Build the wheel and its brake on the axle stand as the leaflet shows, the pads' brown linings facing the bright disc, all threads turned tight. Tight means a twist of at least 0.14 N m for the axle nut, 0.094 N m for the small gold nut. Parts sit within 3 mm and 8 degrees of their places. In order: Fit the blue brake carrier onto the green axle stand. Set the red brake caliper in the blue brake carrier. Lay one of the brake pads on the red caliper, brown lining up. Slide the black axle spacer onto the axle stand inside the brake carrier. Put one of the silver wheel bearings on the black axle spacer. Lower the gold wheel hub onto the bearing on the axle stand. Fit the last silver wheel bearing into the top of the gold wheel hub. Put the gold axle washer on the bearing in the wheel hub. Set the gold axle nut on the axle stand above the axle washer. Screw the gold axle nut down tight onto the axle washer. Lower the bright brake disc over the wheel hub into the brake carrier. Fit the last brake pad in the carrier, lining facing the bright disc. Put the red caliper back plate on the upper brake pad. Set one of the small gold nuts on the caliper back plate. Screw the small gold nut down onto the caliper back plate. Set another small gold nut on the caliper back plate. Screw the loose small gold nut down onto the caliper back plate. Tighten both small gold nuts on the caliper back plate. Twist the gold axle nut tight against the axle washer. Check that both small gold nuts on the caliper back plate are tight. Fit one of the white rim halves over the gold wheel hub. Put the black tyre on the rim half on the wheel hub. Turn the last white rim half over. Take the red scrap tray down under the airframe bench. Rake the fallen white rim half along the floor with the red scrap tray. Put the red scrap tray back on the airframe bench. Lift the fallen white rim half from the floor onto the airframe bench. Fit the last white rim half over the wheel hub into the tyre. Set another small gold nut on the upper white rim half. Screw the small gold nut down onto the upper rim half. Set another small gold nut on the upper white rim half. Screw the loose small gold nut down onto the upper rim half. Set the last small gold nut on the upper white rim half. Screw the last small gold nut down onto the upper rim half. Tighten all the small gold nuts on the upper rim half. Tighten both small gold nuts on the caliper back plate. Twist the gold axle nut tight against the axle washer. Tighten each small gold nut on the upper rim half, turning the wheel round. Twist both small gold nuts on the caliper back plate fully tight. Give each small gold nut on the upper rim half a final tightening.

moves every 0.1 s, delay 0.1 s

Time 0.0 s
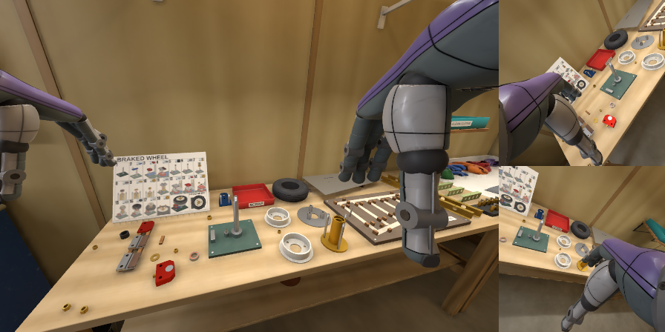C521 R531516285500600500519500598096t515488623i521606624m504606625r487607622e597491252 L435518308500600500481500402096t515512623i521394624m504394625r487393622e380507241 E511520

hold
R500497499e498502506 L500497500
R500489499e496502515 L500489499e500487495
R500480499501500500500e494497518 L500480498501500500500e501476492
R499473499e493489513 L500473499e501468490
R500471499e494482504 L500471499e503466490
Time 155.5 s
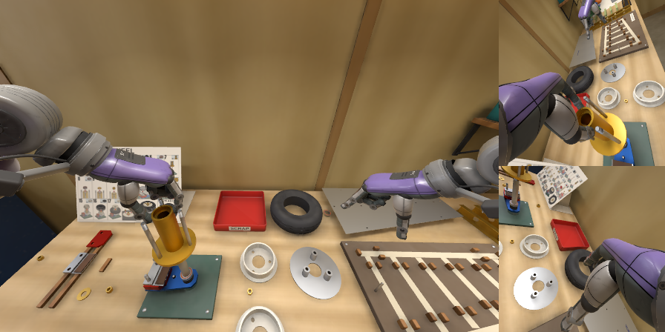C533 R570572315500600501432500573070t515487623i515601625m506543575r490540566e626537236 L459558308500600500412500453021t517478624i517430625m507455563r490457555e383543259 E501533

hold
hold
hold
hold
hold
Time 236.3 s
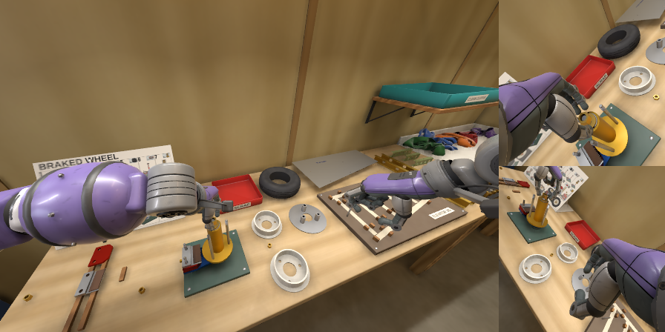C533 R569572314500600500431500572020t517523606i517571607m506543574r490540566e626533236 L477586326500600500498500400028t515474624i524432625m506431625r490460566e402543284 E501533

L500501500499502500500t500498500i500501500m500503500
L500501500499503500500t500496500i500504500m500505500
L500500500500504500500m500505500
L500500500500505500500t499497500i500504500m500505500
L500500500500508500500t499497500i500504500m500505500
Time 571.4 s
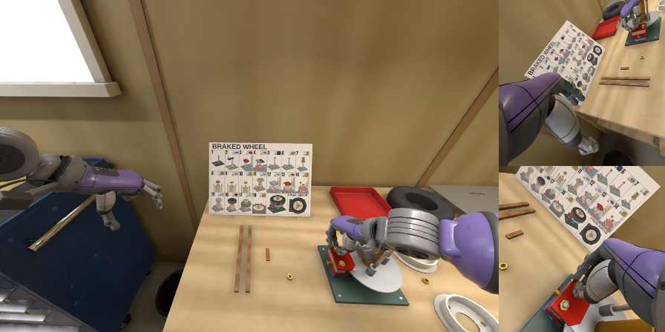C533 R565610320500600497478503597010t515535624i524560626m506559626r490541560e623536250 L436572319500600500427500432075t515498625i524408626m507408626r490460566e377539243 E501533

Rr500501497
hold
Rr500501499
Rr500501499
hold
hold
Rr500501500
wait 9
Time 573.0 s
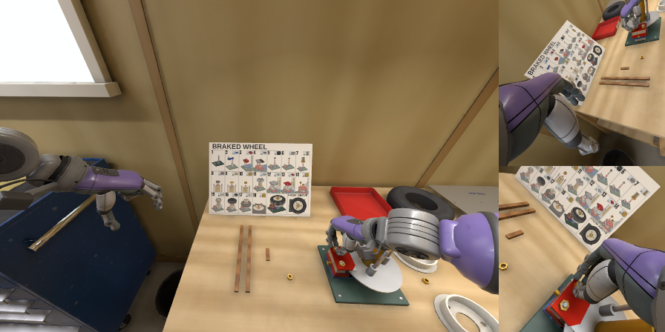C533 R565610320500600497478503597010t515535624i524560626m506559626r490543556e623536250 L436572319500600500427500432075t515498625i524408626m507408626r490460566e377539243 E501533

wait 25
R500500500500506500500
R500500500500513500500t502520492i498487495m500489494
R500500500499523500500t503526489i497484494m500486493
R500500500499531500500t504527489e492503519
R500500500500537500500t504525489
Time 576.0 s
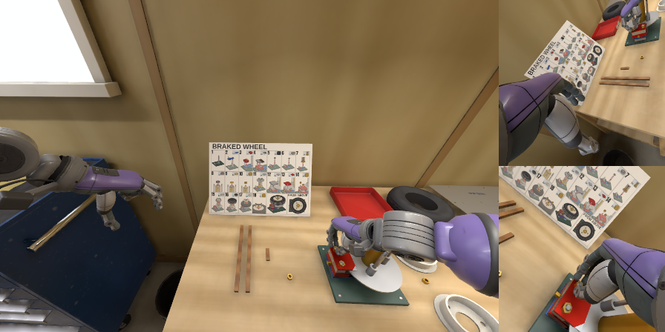C533 R565611320500600497496503600005t514537623i524556625m506557624r490543556e622537252 L436572319500600500427500432075t515498625i524408626m507408626r490460566e377539243 E501533

R500499501500538500500i498489496
R500499500500525500500t507525489i498490496
R500500500500510500500m499487494
hold
hold
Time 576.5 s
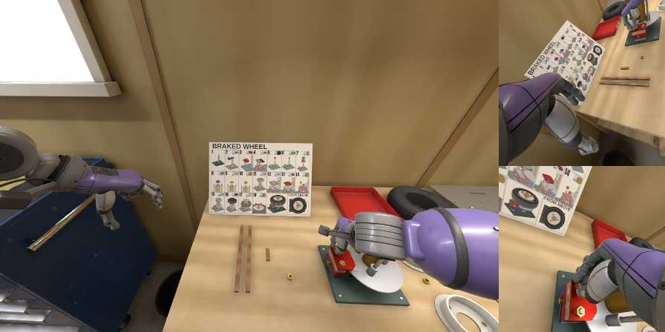C533 R565610320498600497543503590003t510538623i524553624m507558625r490543556e617539261 L436571318500600500427500432075t515498625i524408626m507408626r490460566e377538243 E501533

Rt507518493i498494497m499490495
Rt503506498i499498499m499496498
Rt500499500i500501500m500501500
Rt500499500i500501500
Rt500499500i500501500m501502500
Rt501498500i500502500m500503500
Rt501495500i500506500m500505500r500499501
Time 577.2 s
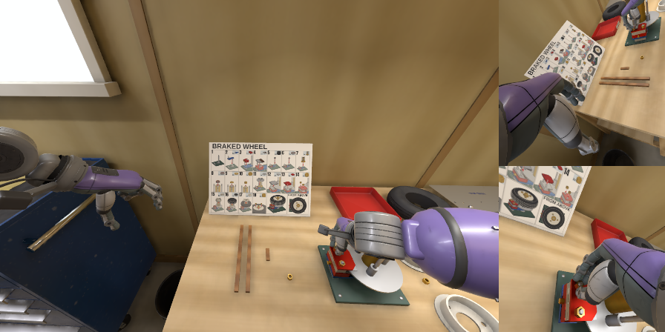C533 R565610320498600497543503590008t510535623i525556625m507560625r490543556e617539261 L436572318500600500427500432075t515498625i524408626m507408626r490460566e377538243 E501533

Rt503495500i500507500r500498505
Rt504497501i499506500r500499505
Rr500499505
Rt502499501i499501501r500499505
hold
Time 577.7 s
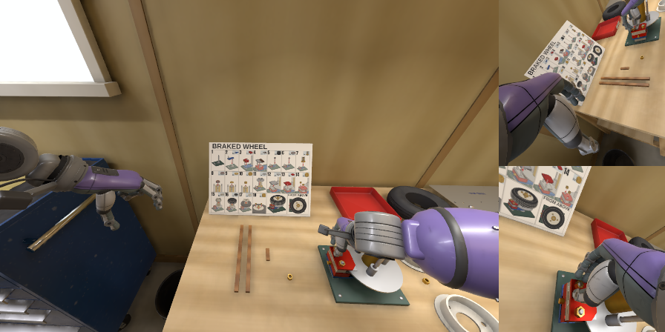C533 R565610320498600497543503590019t514530624i524564625m507564625r490541562e617539261 L436572318500600500427500432075t515498625i524408626m507408626r490460566e377538243 E501533

Rm499500500r500499503
hold
hold
R500500500499486500500
R500501499499472500500
R501500499500465500500
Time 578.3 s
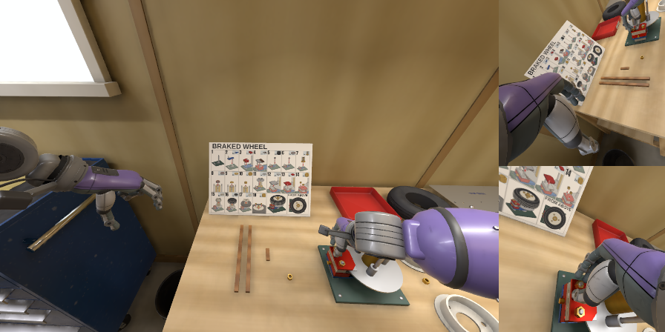C533 R564610320498600496537504593020t514529624i524564626m506564625r490540566e618539260 L436572318500600500427500432075t515498625i524408626m507408626r490460566e377538243 E501533

R501500499500467500500e510492479
R501500500501479500500
hold
hold
hold
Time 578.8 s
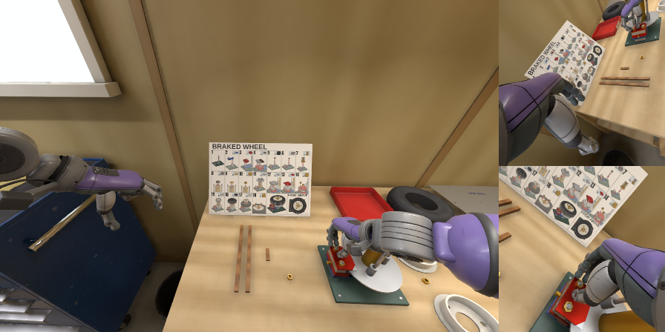C533 R565610320500600497494503600020t514529624i524564626m506564625r490540566e622537251 L436572319500600500427500432075t515498625i524408626m507408626r490460566e377539243 E501533

Rt501503500i500496500m500498501
Rt501505500i500494500m500496501
Rt500505500i500494500m500495500
Rt500505500i500499499m500499499
Rt500504500
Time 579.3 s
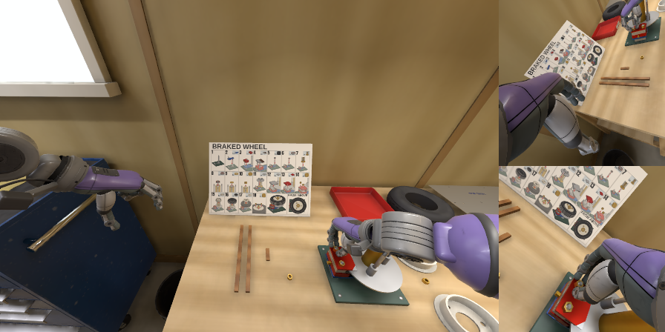C533 R565610320500600497494503600012t515534624i524560626m506561626r490540566e622537251 L436572319500600500427500432075t515498625i524408626m507408626r490460566e377539243 E501533

Rt500502499i500496499m500497499
Rt501507498i499493499m500494499r500500499
Rt501507497i499492498r500500497
Rt501506498i499494498
Rt501507498i499494498r500500497
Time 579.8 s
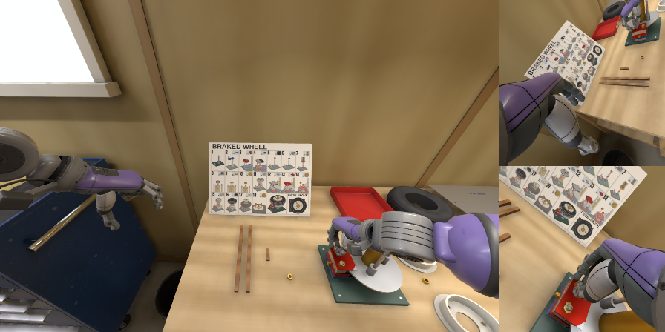C533 R565610320500600497494503600008t515535624i524559626m506557625r490540565e622537251 L436572319500600500427500432075t515498625i524408626m507408626r490460566e377539243 E501533

Rt501509497i499493498m500498499r500500497
Rt501510497
R500501500499499500500t501512497i498492498m500497499r500501498
hold
Rt501513496i498491497m500497499r500501498
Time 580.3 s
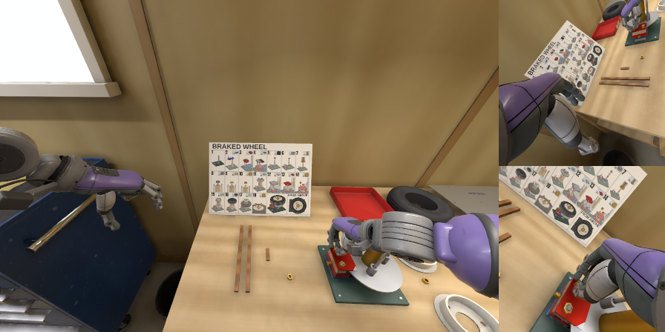C533 R565610320500600497494503600007t515535624i524559626m506556624r490540560e622537251 L436572319500600500427500432075t515498625i524408626m507408626r490460566e377539243 E501533

R500501500500501500500t501514495i498490496m500497498r500501498
R500501500500506500500
R500501500499512500500t501517494i498489497m500495498
R500501501499522500500t502517494m500493498
R500501501500532499500t502518493m500492497e489503524
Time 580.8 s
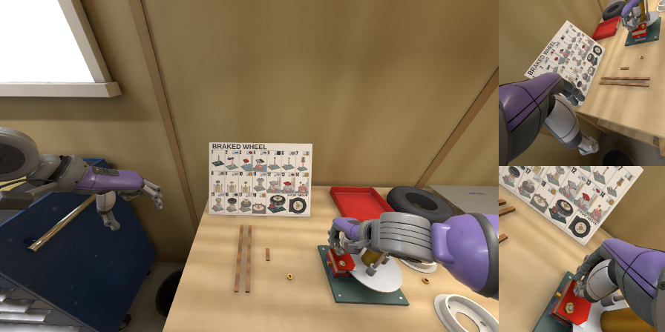C533 R565610320499600496502504600005t515537624i524556625m506557624r490542558e622537252 L436572319500600500427500432075t515498625i524408626m507408626r490460566e377539243 E501533

R500501500500538499500t504519493i498492497m499491496
R500501500500538500500t505520492m499490495
R500501500500526500500t507521492i498492496m499489494
Rt510522491i498491496
Rt511522491m500487493
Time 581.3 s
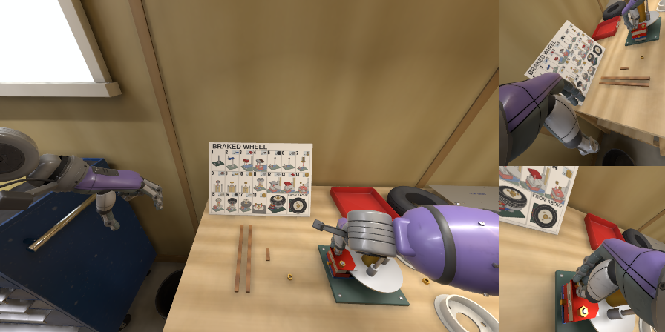C533 R565610320498600497555504583003t509538623i524554625m506558625r490542558e616540264 L436572319500600500427500432075t515498625i524408626m507408626r490460566e377539243 E501533

Rt512523490i497491496r500501499
Rt509518493i497493497m499490495
Rt503506498i499497499m499496498r500499500
Rt499500500i500499500m499500500r500499501
Rt500499500i500501500m500501500
Rt500499500i500502500m499502500
Rt501498500i500503500m500502500
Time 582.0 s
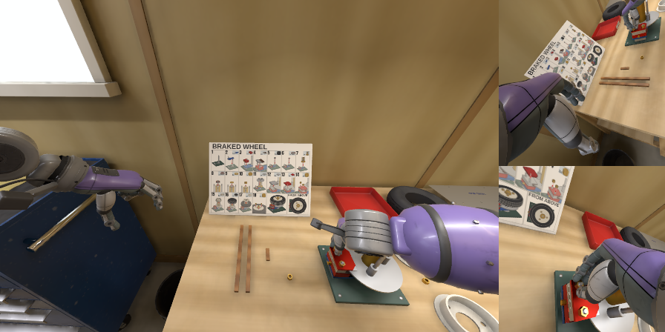C533 R565610320498600497556503583006t509536623i525555625m506559625r490542558e615540265 L436572319500600500427500432075t515498625i524408626m507408626r490460566e377539243 E501533

Rt502495500i500507500m500505500r500500501
Rt504494500i499507499m500506500r500499504
Rt504496501i499505500m500506501r500499505
Rm500505501r500499505
Rt502500501r500499504
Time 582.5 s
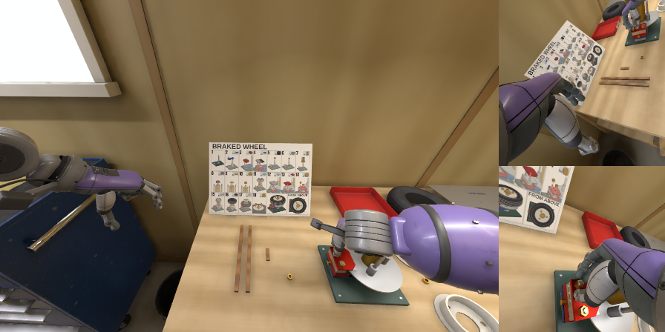C533 R565610320498600497556504583019t513530624i524563625m506564625r490541562e615540265 L436572319500600500427500432075t515498625i524408626m507408626r490460566e377539243 E501533

hold
Rt501500500
Rm501502501
hold
R500499500
R500490500m500501501
R500479500500498500500
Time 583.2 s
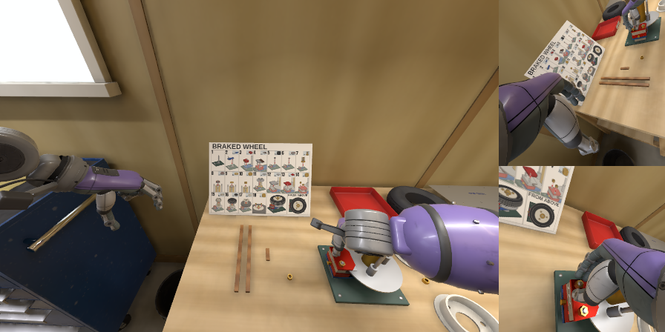C533 R565610320498600497556504583021t515530624i524564625m507567626r490540566e615540265 L436572319500600500427500432075t515498625i524408626m507408626r490460566e377539243 E501533

R500469498500492500500m500497500
R501465496499485500500
R501463495500481500500
R500465495500480500500
R500470495500480500500
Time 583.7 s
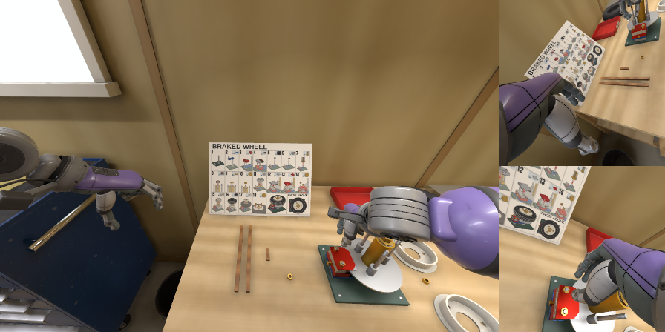C533 R565593318499600497537503593019t515530624i524564625m507565626r490540566e619534258 L436572319500600500427500432075t515498625i524408626m507408626r490460566e377539243 E501533

R500477495500480500500
R500482495500480501500
R500487495499480501500
R500492495500480500500
R500496495500480500500
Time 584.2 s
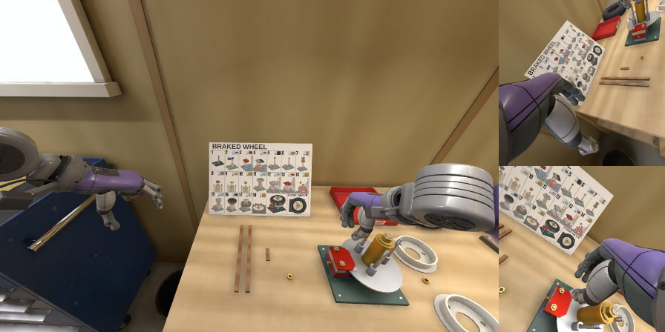C533 R565583316500600496502504600019t515530624i524564625m507564626r490540566e624531247 L436572319500600500427500432075t515498625i524408626m507408626r490460566e377539243 E501533

R500500495500480500500
R501504495500480500500
R501510495500480500500
R500515494500480500500
R500520494500480500500
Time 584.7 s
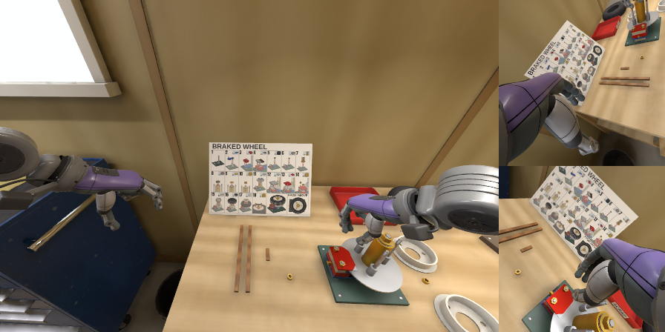C533 R565585313501600496466504594019t515530624i524564625m507564626r490540566e626531239 L436572319500600500427500432075t515498625i524408626m507408626r490460566e377539243 E501533

R500523495500480500500
R501528494499480500500
R501531494500480501500
R500531495500481501500
R500529496500484500500e498502509
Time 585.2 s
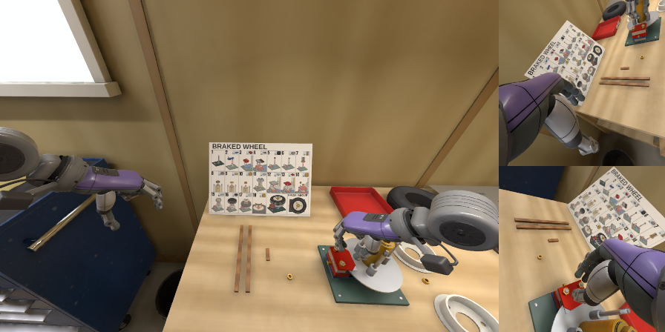C533 R565599310502600497435503576019t515530624i524564625m507564626r490540566e626533237 L436572319500600500427500432075t515498625i524408626m507408626r490460566e377538243 E501533

R500519498500490499500
hold
hold
hold
hold
hold
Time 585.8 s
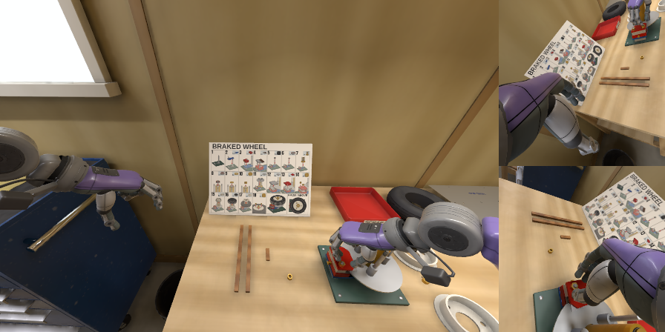C533 R565605309503600497426504568019t515530624i524564625m507564626r490540566e626534239 L436572319500600500427500432075t515498625i524408626m507408626r490460566e377539243 E501533

hold
R500499500
hold
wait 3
Re500505498
hold
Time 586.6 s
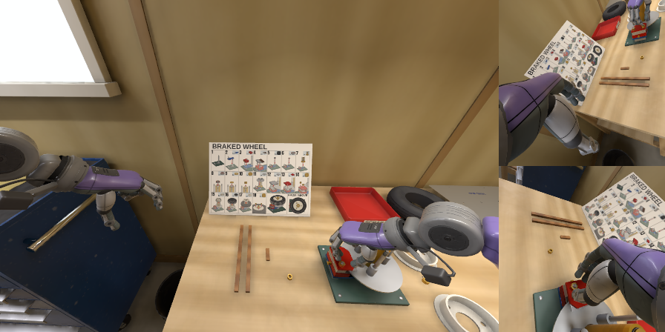C533 R565605309503600497426504568019t515530624i524564625m507564626r490540566e626534239 L436572319500600500427500432075t515498625i524408626m507408626r490460566e377539243 E501533

Re500508497
hold
Re499509498
hold
Re499509498
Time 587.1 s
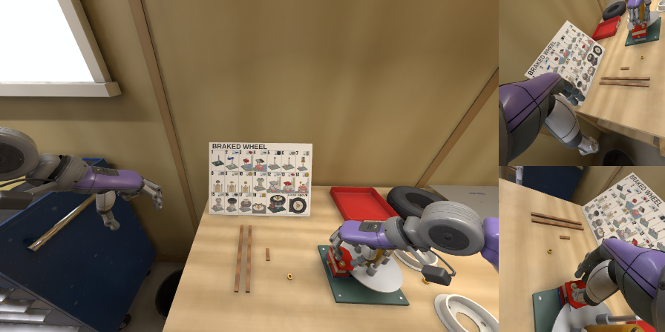C533 R565605309503600497426504568019t515530624i524564625m507564626r490540566e626538238 L436572319500600500427500432075t515498625i524408626m507408626r490460566e377539243 E501533

Re500510496
Re499511497
Re499510497
Re499511497
Re499512496
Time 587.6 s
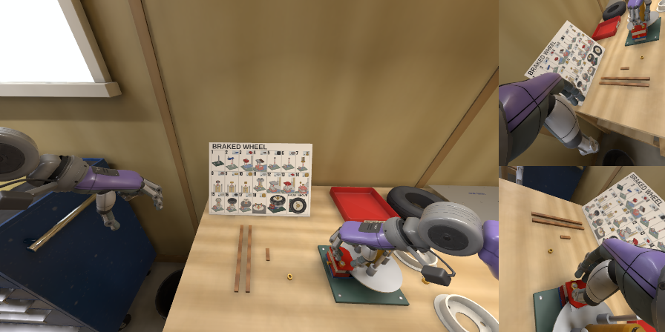C533 R565605309503600497426504568019t515530624i524564625m507564626r490540566e625542237 L436572319500600500427500432075t515498625i524408626m507408626r490460566e377539243 E501533

Re498514496
Re497516496
Re496519496
Re495522495
Re493527494
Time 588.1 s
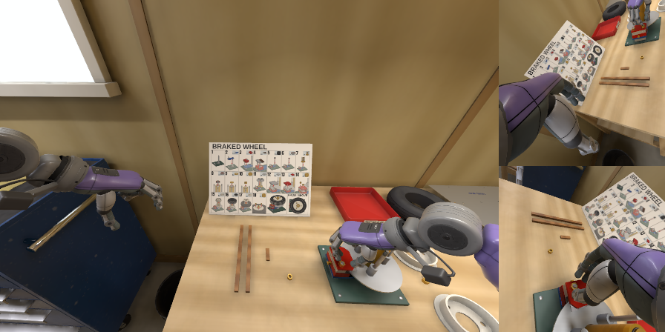C533 R565605309503600497426504568019t515530624i524564625m507564626r490540566e624550235 L436572319500600500427500432075t515498625i524408626m507408626r490460566e377539243 E501533

Re490532494
Re486536495
Re482539496
Re481537497
hold
